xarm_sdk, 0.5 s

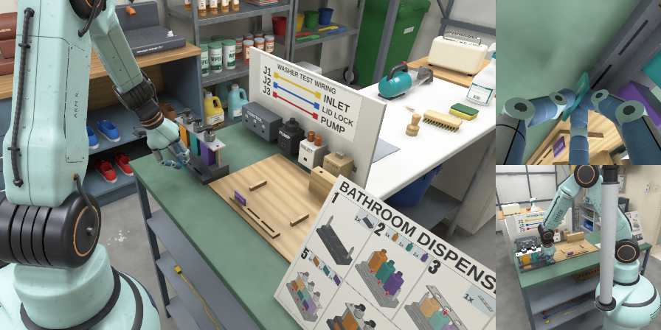R 411 187 80, 31 -19 -93, 92 -21 34, 2, tips 0 -12 147, 7 4 147, -6 4 147. Base. Camera -121 -491 679, 63 51 -59, 63 -78 1
arm.set_servo_cartesian([410.7, 187.3, 79.6, 159.7, 6.4, 74.9])
arm.set_gripper_position(13)
arm.move_thumb(0.0, -11.8, 147.0)
arm.move_index(6.6, 4.5, 146.8)
arm.move_middle(-6.1, 4.3, 146.8)
base.move(0.0, 0.0, 0.0)

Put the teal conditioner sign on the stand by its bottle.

arm.set_servo_cartesian([464.5, 247.9, 61.2, 158.8, 6.5, 74.8])
arm.set_gripper_position(0)
arm.move_thumb(0.0, -6.2, 145.2)
arm.move_index(1.6, 0.8, 143.5)
arm.move_middle(0.2, -0.3, 143.8)
base.move(0.0, -0.2, 0.0)
